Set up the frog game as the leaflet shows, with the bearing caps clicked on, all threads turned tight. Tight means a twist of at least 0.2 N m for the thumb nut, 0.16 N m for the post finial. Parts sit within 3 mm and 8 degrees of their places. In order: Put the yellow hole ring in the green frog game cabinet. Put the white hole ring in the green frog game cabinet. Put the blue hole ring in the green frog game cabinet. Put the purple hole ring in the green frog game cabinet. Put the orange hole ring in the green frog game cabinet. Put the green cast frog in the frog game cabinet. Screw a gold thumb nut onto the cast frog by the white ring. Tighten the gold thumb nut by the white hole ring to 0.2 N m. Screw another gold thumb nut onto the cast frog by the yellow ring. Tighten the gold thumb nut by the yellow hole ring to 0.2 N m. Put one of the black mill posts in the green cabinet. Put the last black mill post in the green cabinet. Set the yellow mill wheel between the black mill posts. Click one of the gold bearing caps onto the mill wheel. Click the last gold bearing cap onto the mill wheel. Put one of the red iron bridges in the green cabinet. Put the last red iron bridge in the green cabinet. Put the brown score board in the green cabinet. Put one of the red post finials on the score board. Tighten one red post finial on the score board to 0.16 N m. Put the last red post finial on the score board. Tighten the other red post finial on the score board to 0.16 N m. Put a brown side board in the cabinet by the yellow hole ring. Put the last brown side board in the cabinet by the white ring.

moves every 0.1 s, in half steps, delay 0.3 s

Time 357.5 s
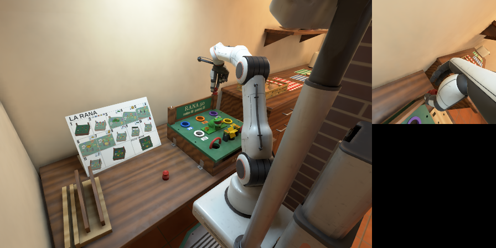C531 R557612558500600500537500593043t527537676i533602678m508601678r486557594l470555585e563543422

R467496513
R455496505
R456496514t509503500
R465498527t515506500
R469498518t517514499
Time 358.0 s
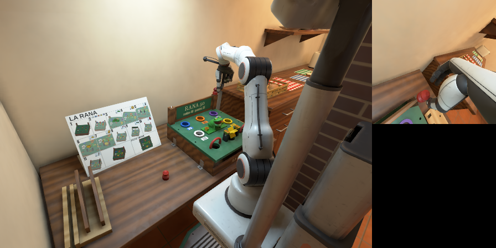C531 R563612561499600499536501593050t513530676i533601678m508601678r486557594l470555585e565545426

R478498495t513520498
R500498460t505513498
R524496442t497501500
R551494470t494496501
R565498507t494495501
